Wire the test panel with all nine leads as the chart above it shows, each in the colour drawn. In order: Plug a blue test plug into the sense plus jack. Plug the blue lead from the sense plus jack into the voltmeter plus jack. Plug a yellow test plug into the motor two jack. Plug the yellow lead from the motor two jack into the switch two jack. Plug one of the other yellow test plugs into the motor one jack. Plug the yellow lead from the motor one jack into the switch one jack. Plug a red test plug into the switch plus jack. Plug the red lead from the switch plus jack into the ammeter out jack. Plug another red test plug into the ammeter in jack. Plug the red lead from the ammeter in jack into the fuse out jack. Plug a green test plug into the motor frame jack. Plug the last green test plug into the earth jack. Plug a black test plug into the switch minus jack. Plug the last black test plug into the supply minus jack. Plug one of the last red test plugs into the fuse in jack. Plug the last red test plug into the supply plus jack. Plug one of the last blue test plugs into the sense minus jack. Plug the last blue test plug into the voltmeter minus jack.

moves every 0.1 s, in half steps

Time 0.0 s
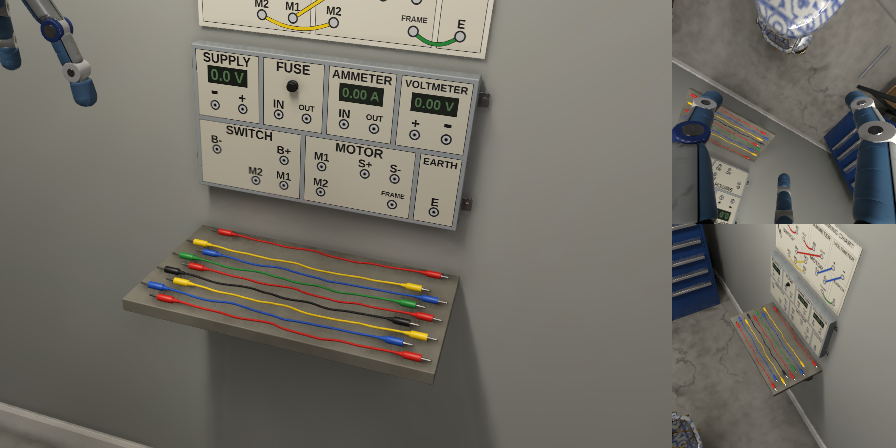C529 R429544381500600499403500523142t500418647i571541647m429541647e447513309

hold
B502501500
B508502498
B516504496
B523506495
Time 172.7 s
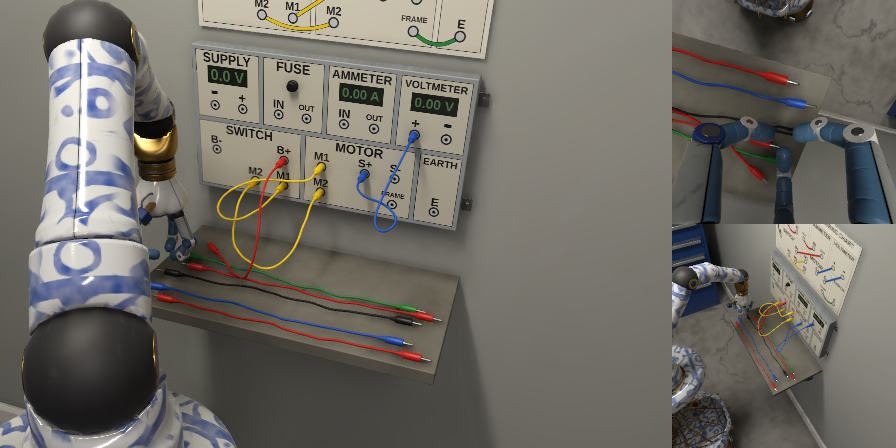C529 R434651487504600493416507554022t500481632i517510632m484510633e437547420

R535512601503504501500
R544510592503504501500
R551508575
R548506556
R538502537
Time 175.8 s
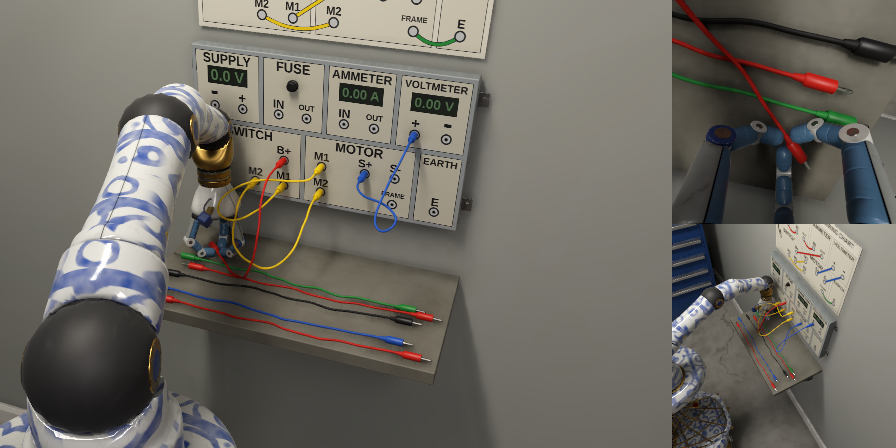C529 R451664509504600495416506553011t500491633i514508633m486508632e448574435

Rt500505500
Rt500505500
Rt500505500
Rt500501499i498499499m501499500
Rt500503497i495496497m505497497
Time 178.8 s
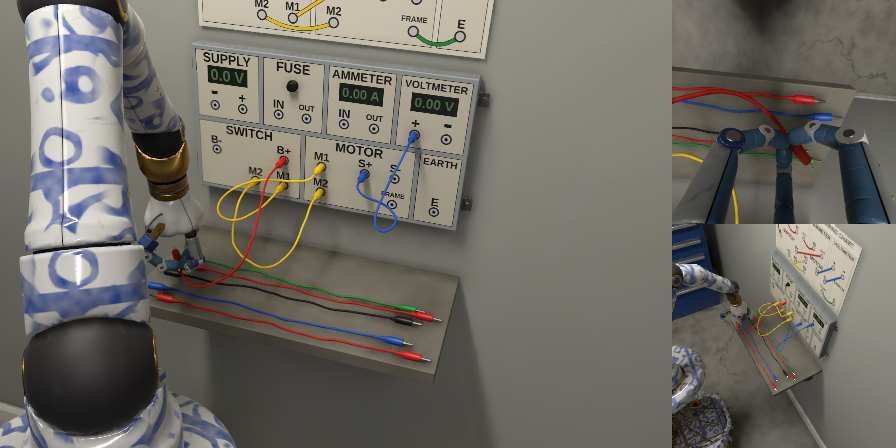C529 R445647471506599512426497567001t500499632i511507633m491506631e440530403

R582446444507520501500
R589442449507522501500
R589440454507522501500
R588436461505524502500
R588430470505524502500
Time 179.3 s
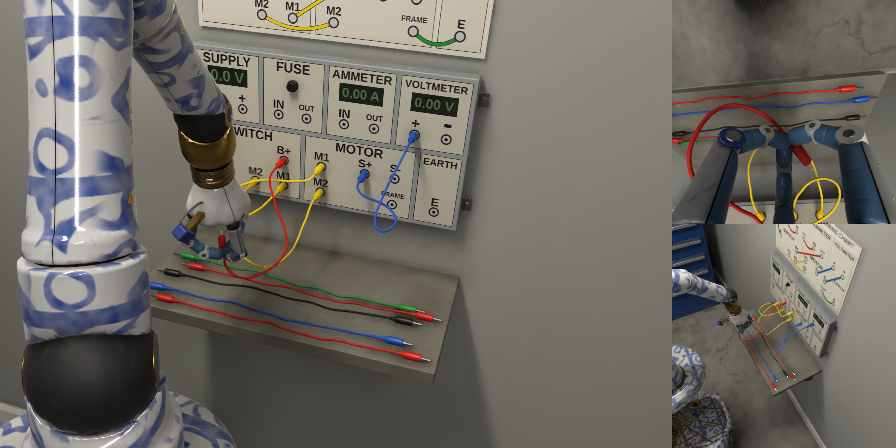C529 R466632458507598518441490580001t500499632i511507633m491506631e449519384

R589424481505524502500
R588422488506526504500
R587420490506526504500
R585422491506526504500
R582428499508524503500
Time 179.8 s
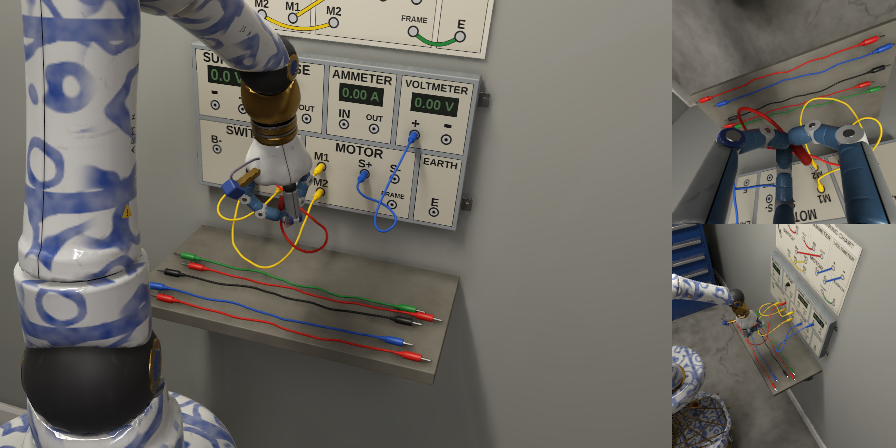C529 R489612454508597523461482590001t500499632i511507632m491506631e455515372

R579440515511522504500
R573458540514520502500
R568476560516516501500
R561490577518514500500
R553500583520510499500
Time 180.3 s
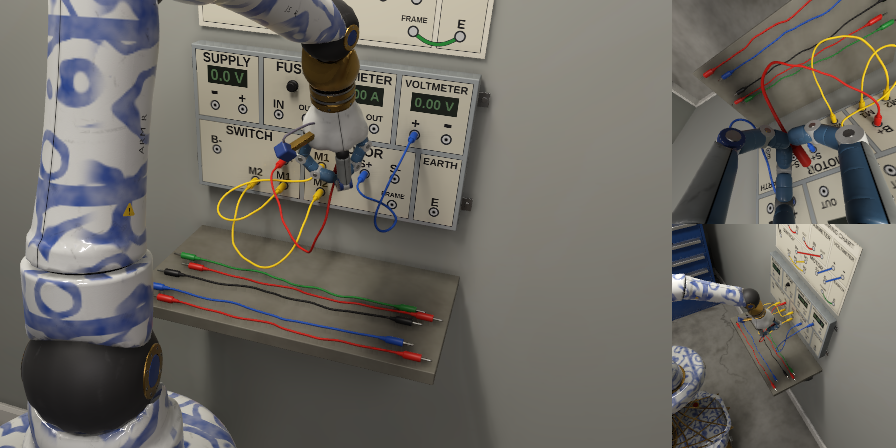C529 R506602464510594531475472593001t500499632i511507632m491506631e458517380

R540506581515506499500
R530508574511504499500
R521510565
R516510555e506526548
R510506538
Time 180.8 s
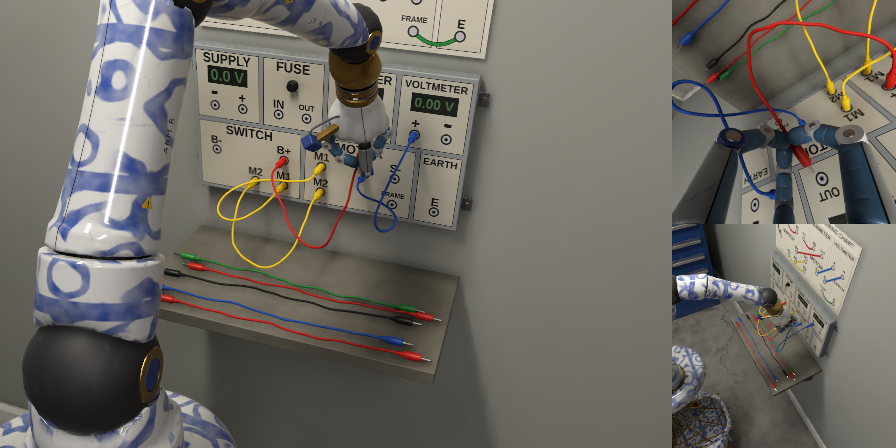C529 R515604484512591539480464591001t500499632i511507632m491506631e462524395

R505504524t500504497i494496496m503498498
R504500512t500504498i495496497
Rt500503498i496497497m501499499
Ri496497497
R499500498m502499499
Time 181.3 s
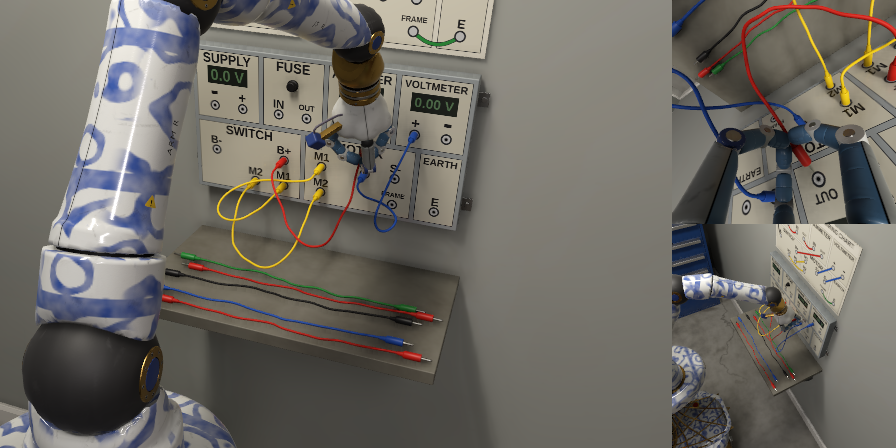C529 R516604487512591539479463591002t500499633i511507633m490506631e463526398

hold
hold
R504496509499498498500
R508490516498494496500
R507492519
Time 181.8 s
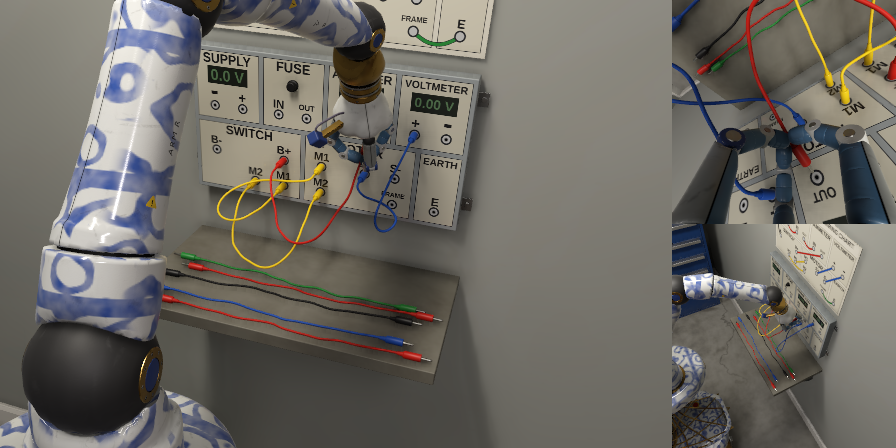C529 R517604489512591539477464591002t500499633i511507633m490506631e463527399

R508496516501496497500
R505498511
hold
hold
hold
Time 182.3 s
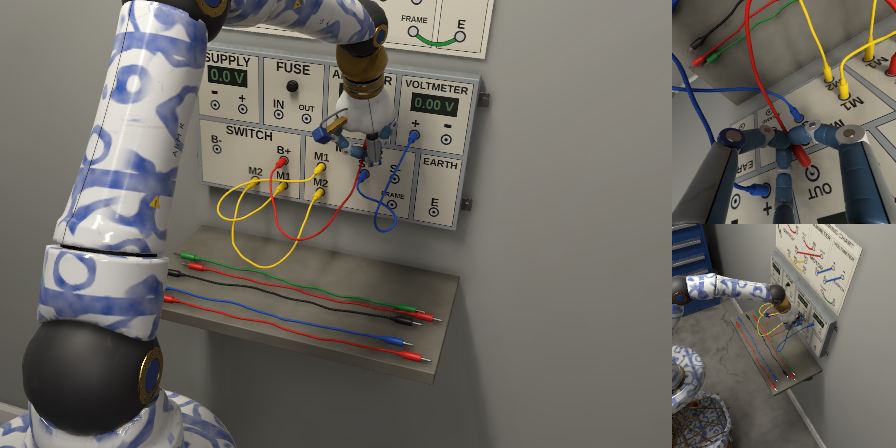C529 R518603491513591540475464590002t500499633i511507633m490506631e464528401

hold
hold
hold
hold
hold
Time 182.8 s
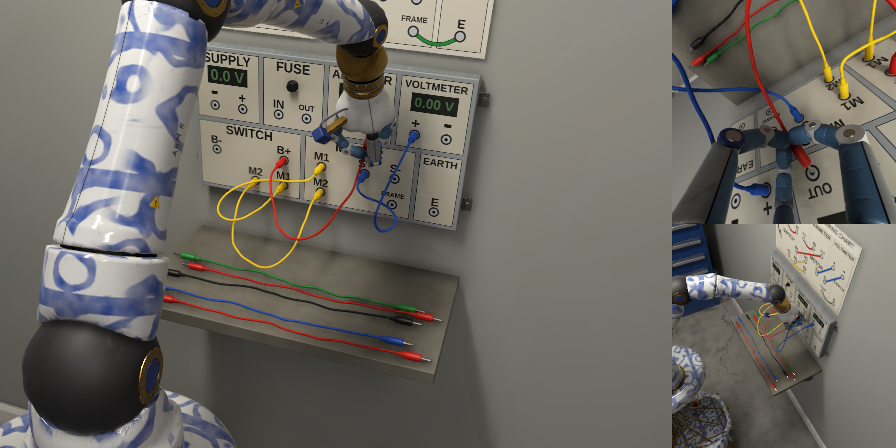C529 R518603491513591540475464590002t500499633i511507633m490506631e464528401

R503500501
R504502503498500501500
R504502504
R505502506
R504502507
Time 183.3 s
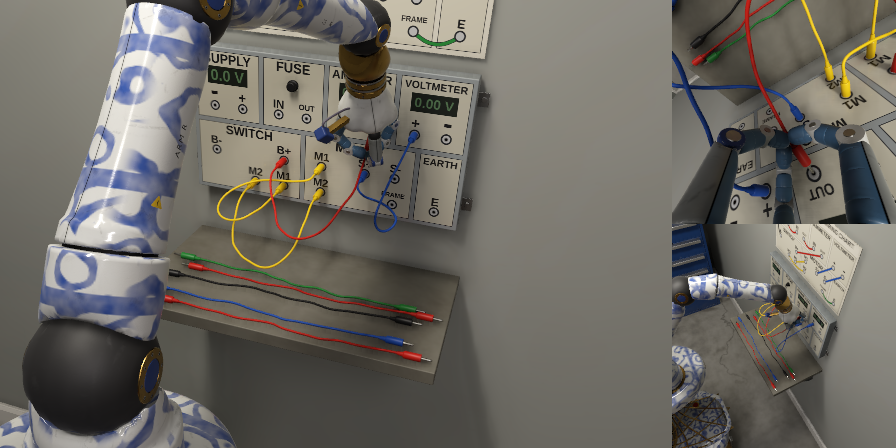C529 R518603492512591539475465590002t500499633i511507633m490506631e465529402

R504500507
R504500507
R504500507
R504502507
R504500507
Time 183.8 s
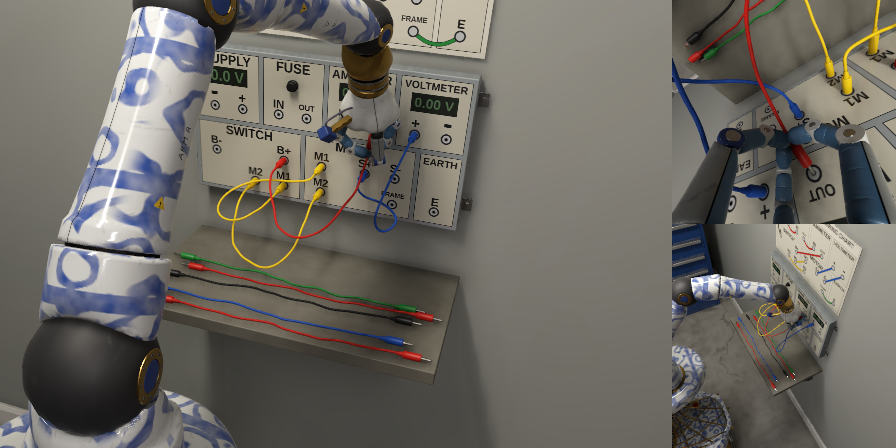C529 R519604494512591539475465590002t500498633i511507633m490506631e466530404

R499498498t500504497i494497497m503498498
hold
hold
R500500500
hold
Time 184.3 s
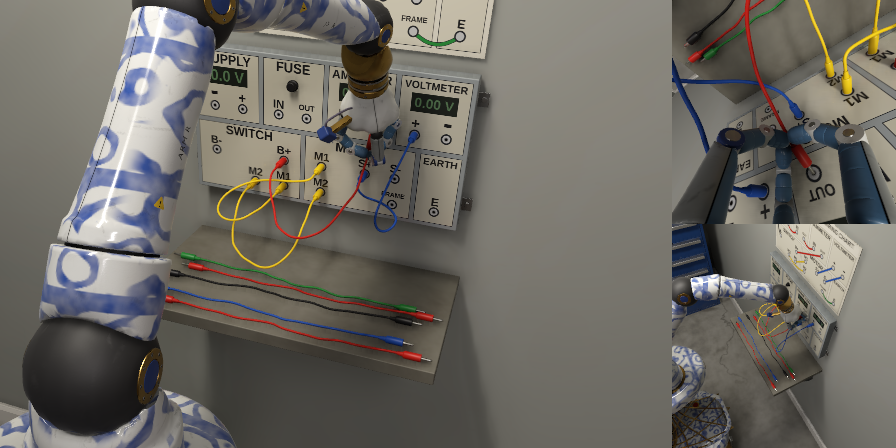C529 R519604494512591539475465590002t500498633i511507633m490505631e466530403

hold
R499494498504500500500i495497497m502499499
R498490496508500498500
R497482495513500496500
R497478495515500495500m503499498
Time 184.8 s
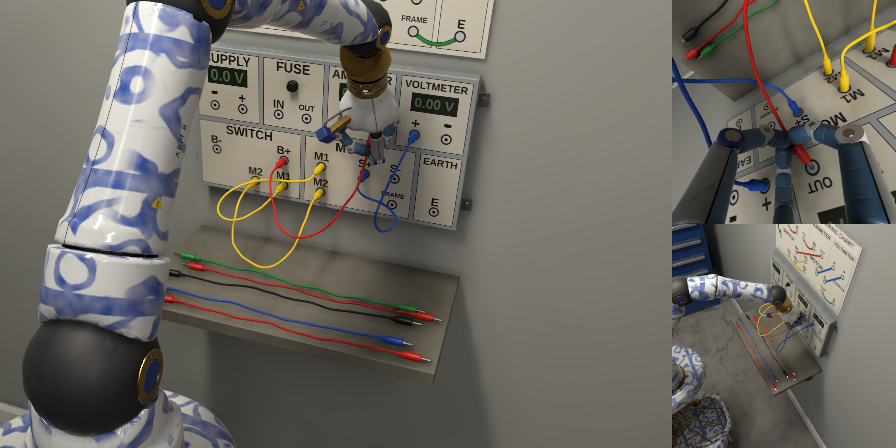C529 R519602493514589544475460588002t500498633i511506633m490505632e465528400

R498476496518500496500t500505497i494497496m504498498
R499478498516500496500t500505496i493496495m505498497
R500482500512500496500t500505497i494497496m503498498
R501488502507500496500t500505496i493496495m504498497
Rt500506496i492496495
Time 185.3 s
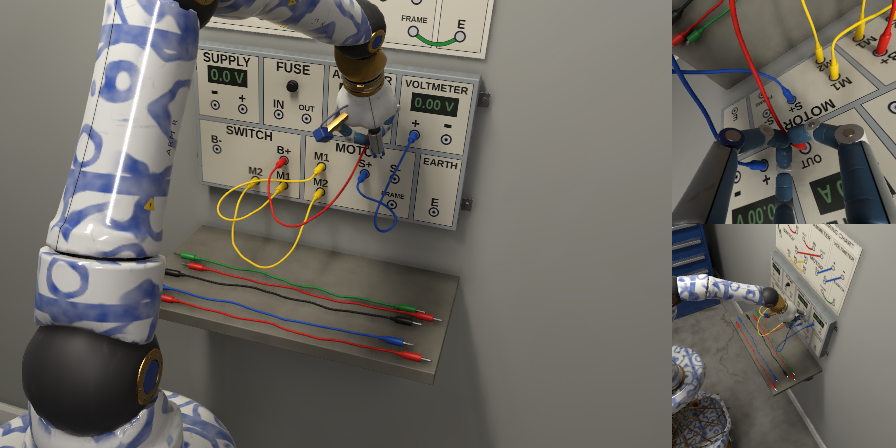C529 R519597492517583554473451583001t500498633i511506633m491506631e463524393

R502498504502500499500t500507495i491496494m505497496
Ri491495494m506496496
R501500502
R502500504
R503500510
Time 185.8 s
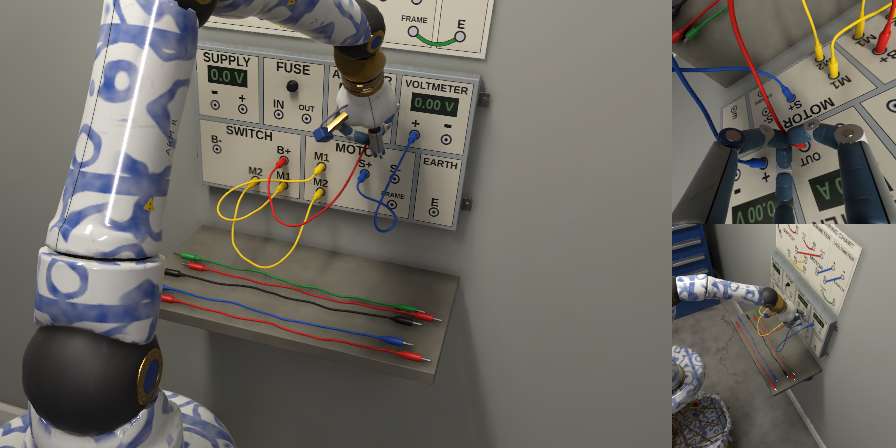C529 R519597492517582555473451583001t500498633i511506633m491505631e463523393

R504498516
R503498519
R501498515
R501498511
R504500512
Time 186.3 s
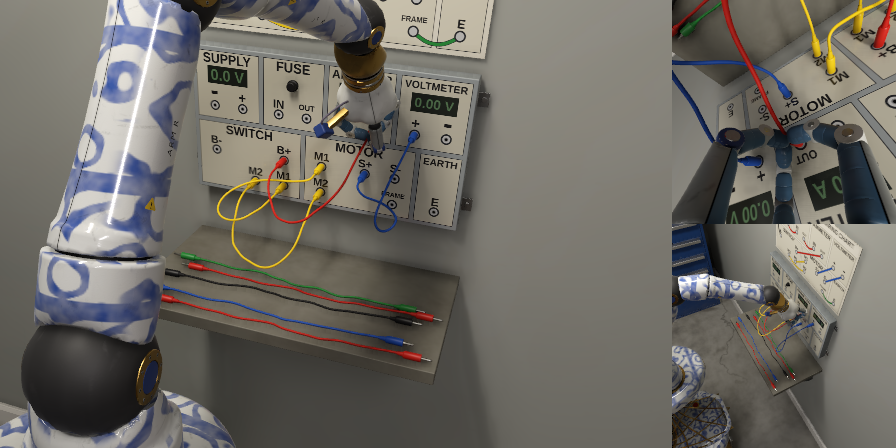C529 R519596495517582554473451583001t500498633i511506633m491505631e464524395

R504502512
R504502512
hold
R503502510
R503502510
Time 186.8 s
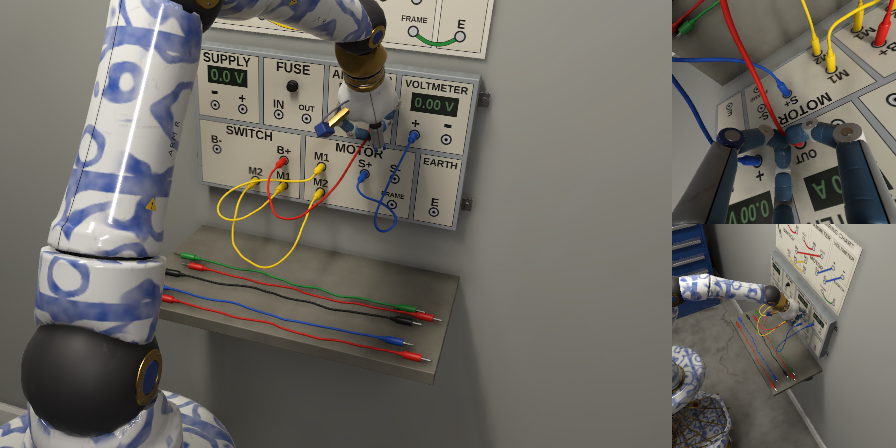C529 R519596495517582555473451583000t500498633i511503632m490504631e464525396

hold
Ri492499496m505498497
Rt500505498i494500498m503500499
hold
Rt500505497i494500497
R501502511i492500496m504499498
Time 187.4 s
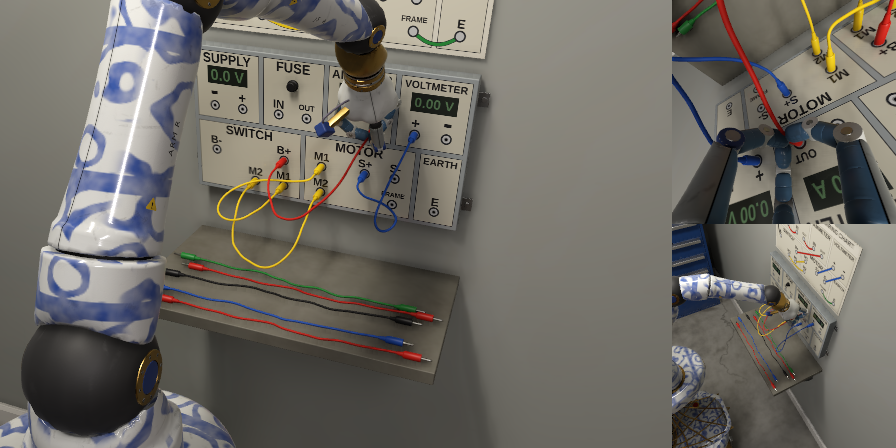C529 R519596495517582555473451583001t500498633i512503633m490505631e464525396

R502502513t500506496i492499496m505498497
R500502513t500507495i491499495
R500502513i490499495m506497496
Rt500508495i489498494m507497496
R501502511
